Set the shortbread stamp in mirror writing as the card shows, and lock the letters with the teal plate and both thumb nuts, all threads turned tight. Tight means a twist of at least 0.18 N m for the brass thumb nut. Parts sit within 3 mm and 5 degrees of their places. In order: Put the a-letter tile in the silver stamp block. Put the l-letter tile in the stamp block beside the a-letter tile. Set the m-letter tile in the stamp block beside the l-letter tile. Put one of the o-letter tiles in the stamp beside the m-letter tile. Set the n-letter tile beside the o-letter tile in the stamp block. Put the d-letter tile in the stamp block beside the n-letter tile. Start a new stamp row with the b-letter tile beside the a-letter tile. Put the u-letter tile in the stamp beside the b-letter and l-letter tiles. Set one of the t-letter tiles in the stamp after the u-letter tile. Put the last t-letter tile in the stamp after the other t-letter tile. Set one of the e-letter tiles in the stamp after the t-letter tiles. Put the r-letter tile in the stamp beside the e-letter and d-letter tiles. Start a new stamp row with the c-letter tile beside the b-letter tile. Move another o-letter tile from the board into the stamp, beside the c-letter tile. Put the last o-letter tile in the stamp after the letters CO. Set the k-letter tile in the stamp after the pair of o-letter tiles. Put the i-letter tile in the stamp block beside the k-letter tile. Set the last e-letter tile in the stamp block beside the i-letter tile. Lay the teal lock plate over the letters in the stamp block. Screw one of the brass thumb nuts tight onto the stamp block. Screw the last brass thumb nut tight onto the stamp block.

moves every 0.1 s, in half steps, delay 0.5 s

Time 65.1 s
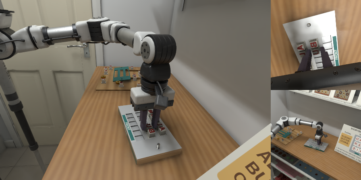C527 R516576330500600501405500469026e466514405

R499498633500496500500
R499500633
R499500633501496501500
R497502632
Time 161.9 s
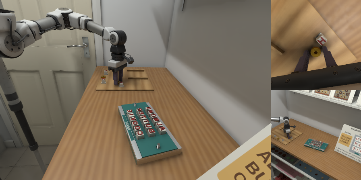C527 R482584421500600500458500409038e405506464

R500496500
R500476500
R500452497501496501500
R506428481501484501500
R516420460500466500500e521462481
R527436430500436500500e547484479
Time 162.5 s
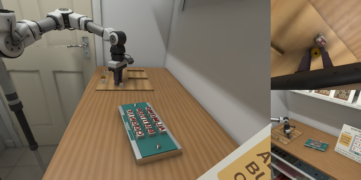C527 R482584421500600499458500409027e404507464

R535460407500408500500e571484468
R542478394500392500500
R543488392499388499500e585476448
R543494390500386497500e589504449
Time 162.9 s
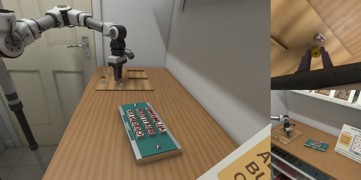C527 R483576420500600500462500408027e404502463

R543500390499384499500e590522448
R542504391499384499500e587518439
R540504395499386499500e583524438
R537504405500388500500e570510437
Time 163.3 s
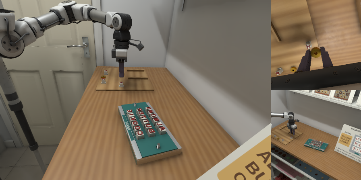C527 R490566403499600500518500402027e417497456

R531506420500396500500e555494439
R522506441500420497500e535486451
R514504461500446497500
R508504480499472499500
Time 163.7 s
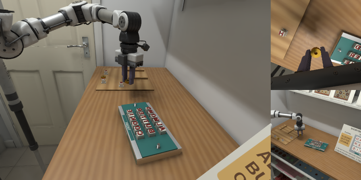C527 R499565381499600500583501444027e435499445

hold
hold
hold
hold
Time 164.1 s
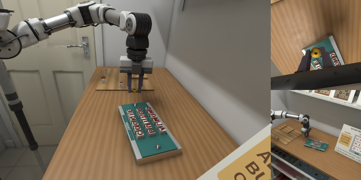C527 R505567365499600501599501511027e447499433

hold
R500514500500486500500
R501530499500476500500
R501540499500480500500
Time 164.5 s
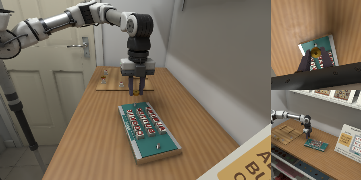C527 R506567362500600500597500523027e449499431

R500536500
R499528501500498500500
R500520500
R500518500
R500518500
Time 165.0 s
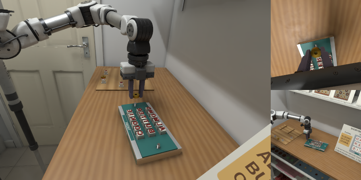C527 R506571362500600500595500533027e449499431

R500512500
hold
R500502500
hold
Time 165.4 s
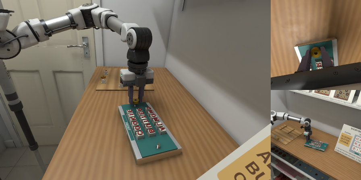C527 R506577362500600500594500534027e450502431

hold
R500502500500534500500
R500502500500572500500
R500502500500604500500
R500502500500618500500
R500502500501626501500
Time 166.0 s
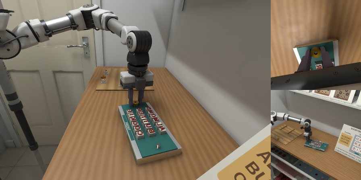C527 R506578362500600500594500534027e450503431

R500502500501628501500
R499502501501628501500
R499502501500628500500
R499502501501628501500e502528507
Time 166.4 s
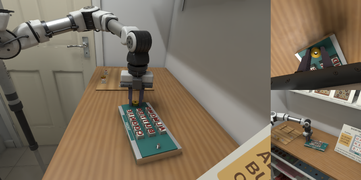C527 R506578362500600500600500493027e451505432

R499502501501628501500
R499502501501628501500
R499502501501628501500
R500502503501628501500
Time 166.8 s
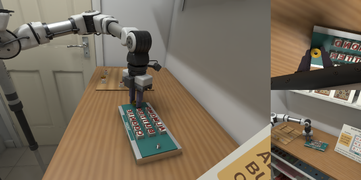C527 R506578362500600501558501419027e451509433

R500502503501628501500
R500502503501628501500
R500502503501626501500
R500502503501626501500
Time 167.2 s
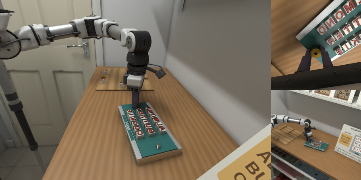C527 R506579362500600500473500404027e451514434

R500502503503628500500
R500502503503628500500
R500502503501628501500
R500502503501626501500
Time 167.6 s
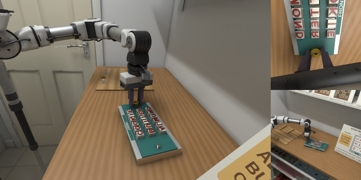C527 R506579362500600500408500461027e451517434

R500502503501626501500
R500502503503628500500
R500502503503628500500e503512497
R500502503503628500500
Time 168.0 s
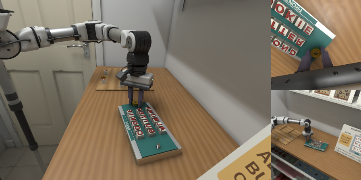C527 R506579362500600500412500547027e452519435

R500500503501622501500
R500500503501594501500
R500502503503560500510
R500502503503528500507
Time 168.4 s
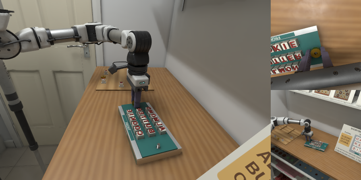C527 R506579362500600500481500598027e452520435

hold
hold
R500500500500492500500
R500498500500452500500
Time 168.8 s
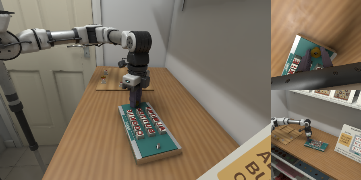C527 R506579362500600500558501582027e452523435

R500498500500410500500
R500498500500384500500
R500498500499380499500e501496499
R500500500500380497500
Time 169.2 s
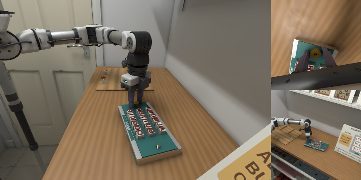C527 R506579363499600501568500574034e452523435

R500502500499380499500
R500502500500378500500
R500500500500378500500
R500498500500380500500
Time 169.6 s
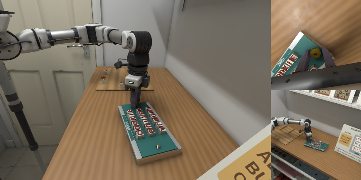C527 R506579362499600501522500597034e452521434

R500498500499380499500
R500500500499378499500e499496501
R500500500499378499500
R500500500500380500500
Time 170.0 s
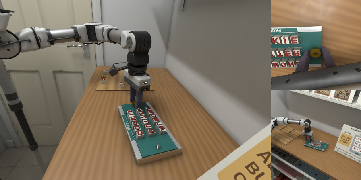C527 R506579362500600500442499581034e452520435

R500500500500380500500
R499500499500380500500
R500500500500378497500
R500500500500380497500
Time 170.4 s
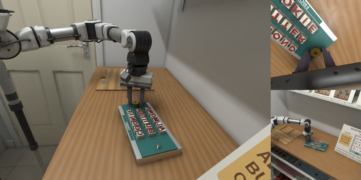C527 R506579362500600501401500510034e452518434

R500500500499380499500
R500500500500380500500
R501500499500378500500
R500500497499378499500
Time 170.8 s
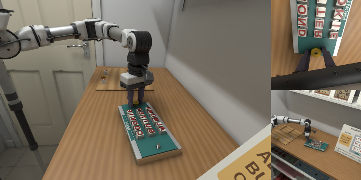C527 R506579362499600501426500432034e452516434

R500500500499378499500e497490500
R499500501499380499500
R500500500500380500500
R500500500500380500500
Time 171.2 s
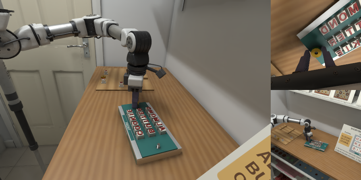C527 R506579363500600501501501400034e451512434

R501500499500388500485
R500500500500426500500
hold
R500500500500494500500
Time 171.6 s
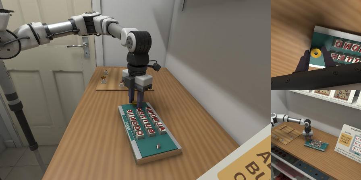C527 R506579362500600500576500435034e451509433

hold
hold
R500500500500534500500
R500500500500570500500
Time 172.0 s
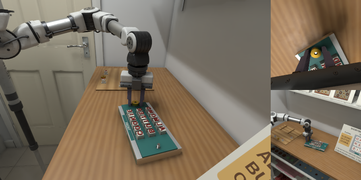C527 R506579362499600501600500502028e451505432

R500500500500598500500
R500500500500610500500
R499500501501618501500
R499500501501622501500
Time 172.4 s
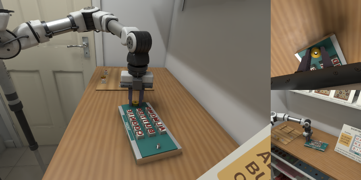C527 R506579362499600501600500505027e451505432

R499500501501622501500
R499500501501622501500
R499500501501620501500e503524503
R499500501501620501500
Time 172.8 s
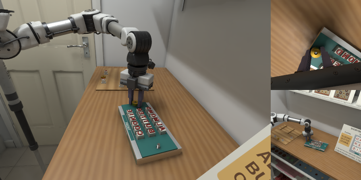C527 R506579362500600500585500447027e451508433

R499500501501620501500
R499500501501622501500
R500500503501622501500
R500500503501622501500
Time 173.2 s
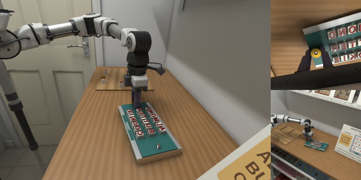C527 R506579362500600500516500401027e451511434

R500500503501620501500
R500500503501620501500
R500500503501620501500
R500500503501622501500
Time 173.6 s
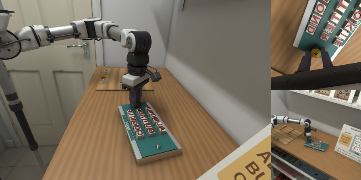C527 R506579362500600500437500422027e451515434

R500500503501622501500
R500500503503620500500
R500500503503620500500
R500500503501620501500
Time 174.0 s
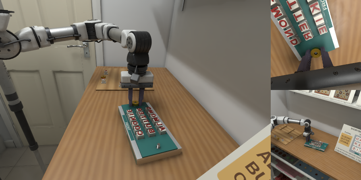C527 R506579362500600500400500496027e452518434

R500500503501622501500
R500500503503622500500
R500500503503622500500
R500500503503616500500
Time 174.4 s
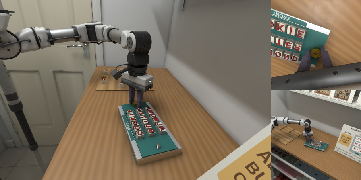C527 R506579362500600500431500572027e452520435

R500500503501588501500e503508497
R500500503501556501510
R500500503503526500507
hold
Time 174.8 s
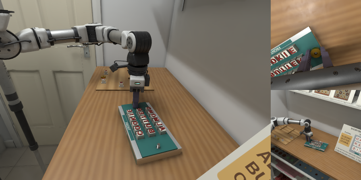C527 R506579362500600500508500600027e452521435

hold
R501500501500500500500
hold
R501500499500492500500
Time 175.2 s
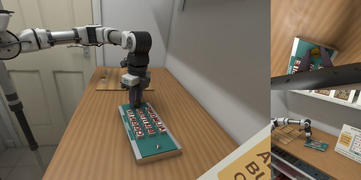C527 R506579362499600500566500576027e452523435

R499500499500452500500
R500500500500410500500
R500500500499386499500
R500500500499380499500
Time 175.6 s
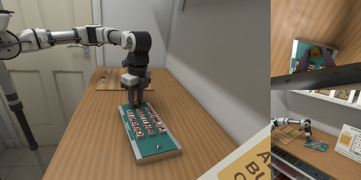C527 R506579363500600501569500573034e452523435

R499500501500378500500e500496500
R500500500500378500500
R500500500499380499500
R500500500499380499500
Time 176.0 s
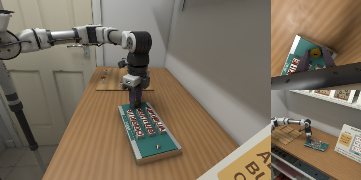C527 R506579362499600501543500590034e452522434

R500500500500378500500
R500500500500378500500
R499500499499380499500
R500500500499380499500e499498501
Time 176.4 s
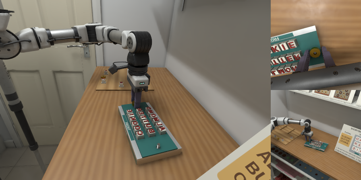C527 R506579363499600501461499592034e452521434

R500500500500380500500
R500500500500378500500
R499500499499378499500
R499500499499380499500
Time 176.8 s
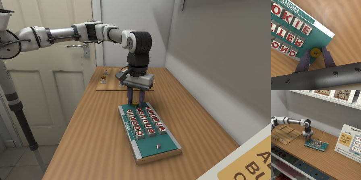C527 R506579362499600501405499532034e452518434

R500500500500380500500
R501498499500380500500
R500500500500378500500
R500500500501378499500
